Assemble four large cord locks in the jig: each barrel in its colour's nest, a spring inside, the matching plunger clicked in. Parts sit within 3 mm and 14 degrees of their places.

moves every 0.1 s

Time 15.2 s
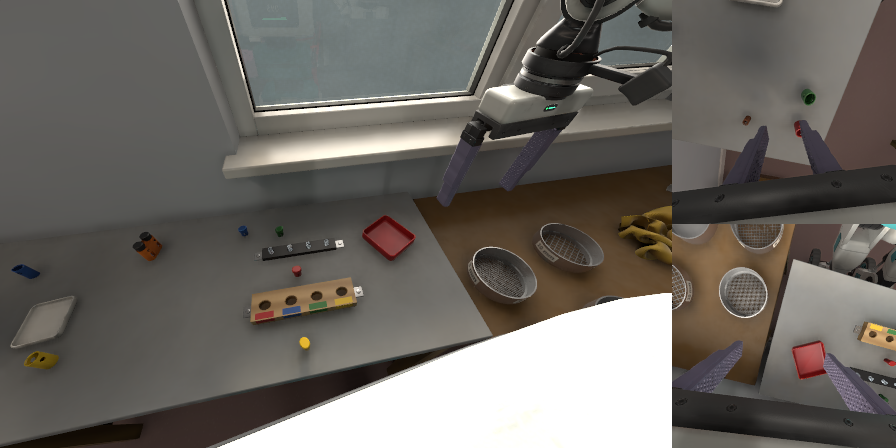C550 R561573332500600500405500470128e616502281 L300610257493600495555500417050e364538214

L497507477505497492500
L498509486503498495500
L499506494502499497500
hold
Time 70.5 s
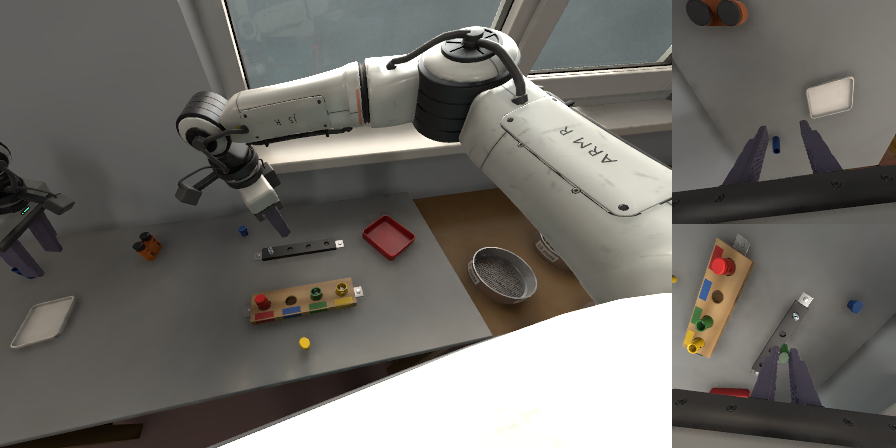C550 R466604336516598513443499582016e530525320 L343606315459591492518499402050e372533247

R523501461499514499500e518492504 L452501505500501505500
R523501462499514499500e516493503 L454504505500501504500
R524501461499514500500e515495503 L458508505500500504500
R523502463499513500500e513495502 L468512504500500504500
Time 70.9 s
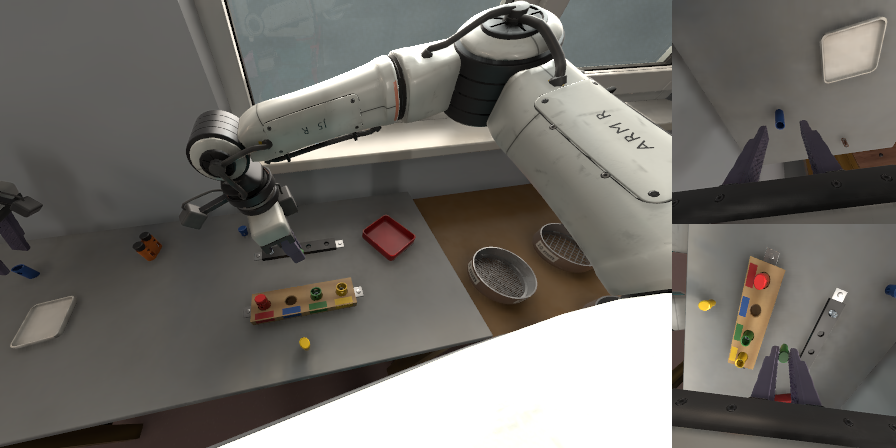C550 R478604317519598508464499593016e538521322 L320608317454588491518499402050e375537253

R521504465499512499500 L481516503500501503500
R517507471499511499500 L491514502500501502500
R512509480499508500500
R507508489499505500500
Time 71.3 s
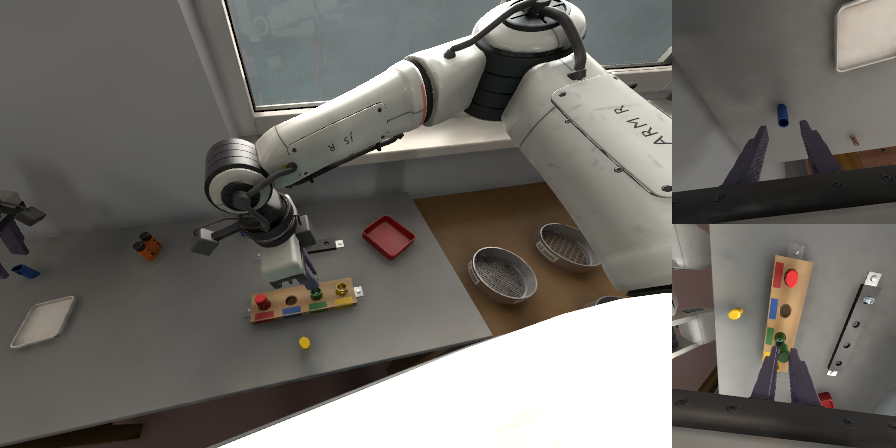C550 R486606304520598505479499598016e541520322 L315613318451587491518499402050e378540256

hold
hold
hold
R500500500 L500500500
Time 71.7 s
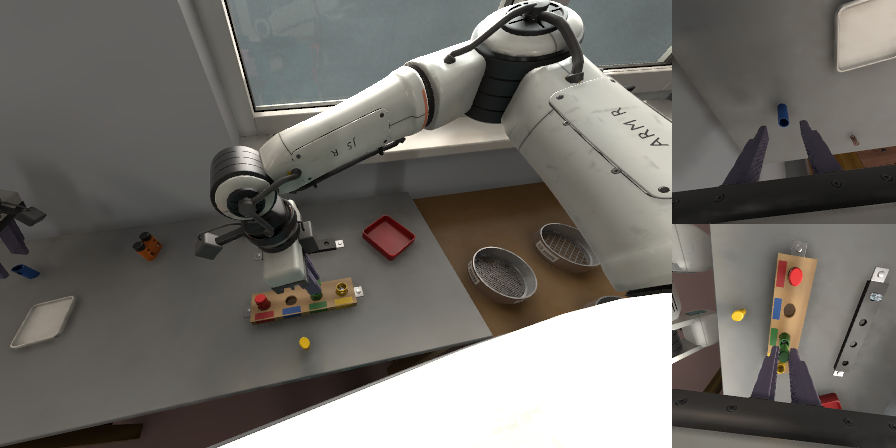C550 R486607303521598504481500598016e541521323 L315613318451587491518500402050e378540256

R500502500 L500505500500499500500
R499505499 L500515500500497500500
R498508500 L501519500500497500500
R499511500 L501515500500498500500
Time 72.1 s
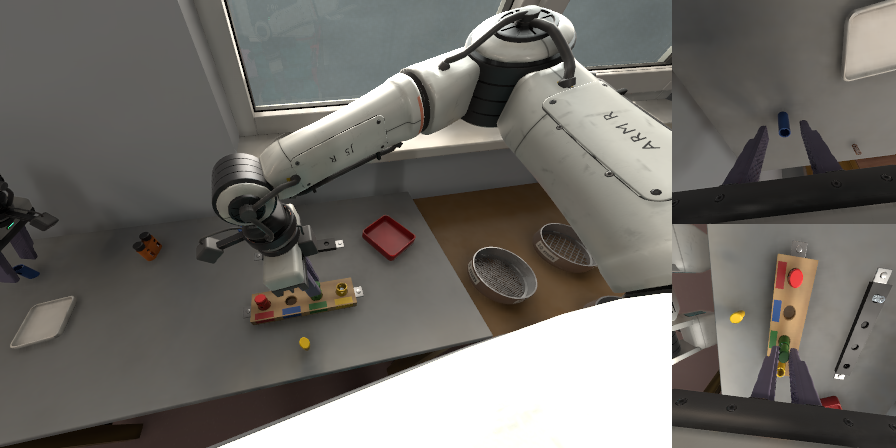C550 R486610303521598504481500598016e541522323 L315619318451587489521499402050e380543259

R500512500 L500508500
R501512500
R500512500
R500512499
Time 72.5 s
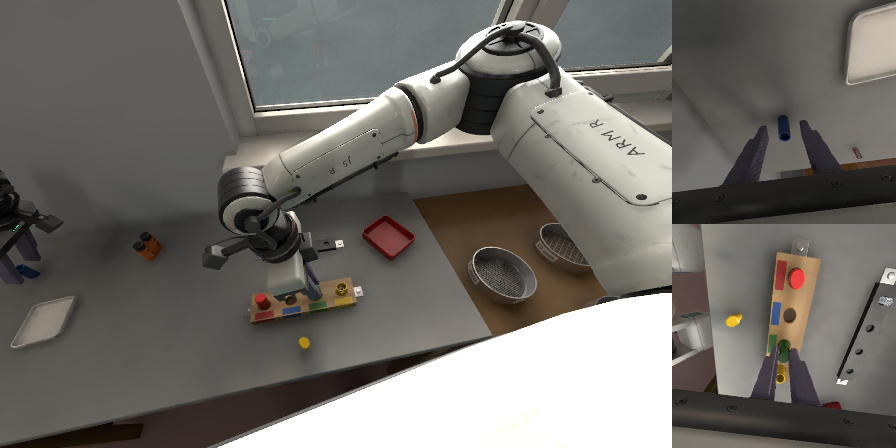C550 R486614303521598504481500598016e540525323 L315620318451587489521500402050e380545260

R500514500
hold
R501506500
R501499500
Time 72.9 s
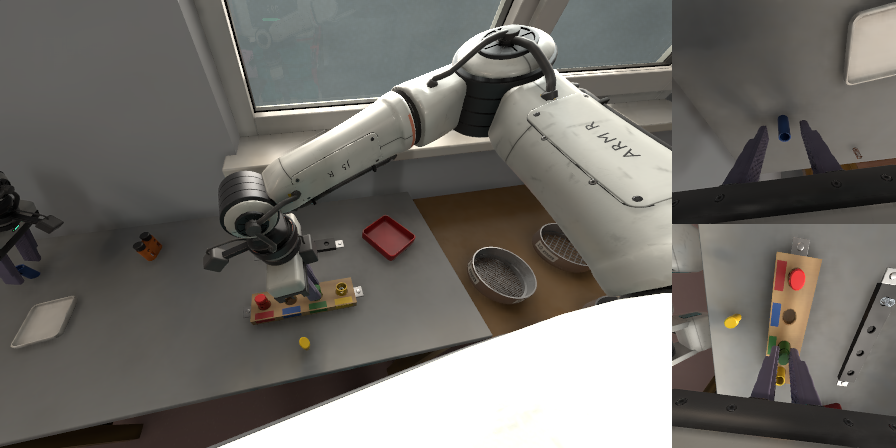C550 R486615303521598504481500598016e539525323 L315620318451587489521500402050e380545260

R501495500
R500495500
hold
hold
hold
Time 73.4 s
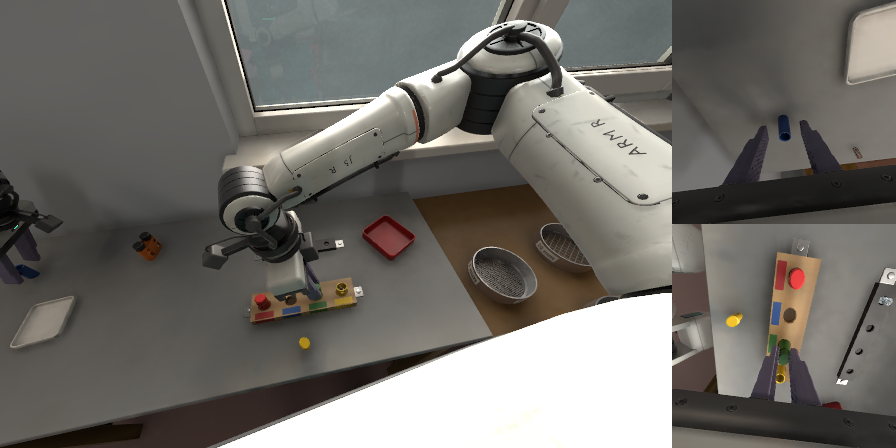C550 R486613303521598504481500598016e540525323 L315620318451587489521500402050e380545260

R500500500500500500534 L500500500500499500463
hold
hold
hold
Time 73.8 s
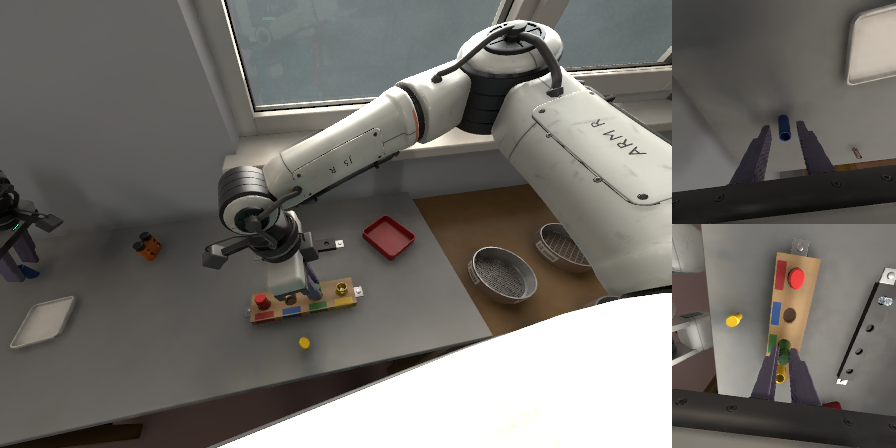C550 R486613303521598504481500598016e540525323 L315620318452587489522500403040e381545260

hold
hold
hold
hold
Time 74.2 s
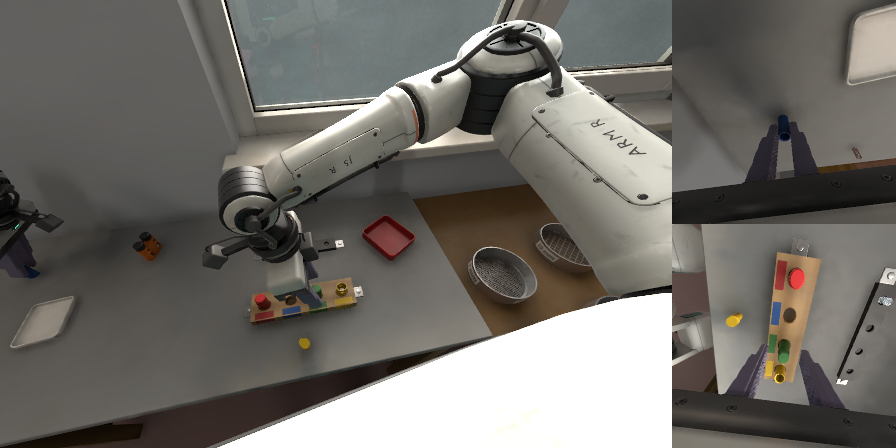C550 R486613303521598504481500598050e540525323 L315620318451587489522500402018e381545260

R500494500 L500493500
R500483500 L500481500
R502475503500504501500 L502469499
R505472507500509502500 L507462499
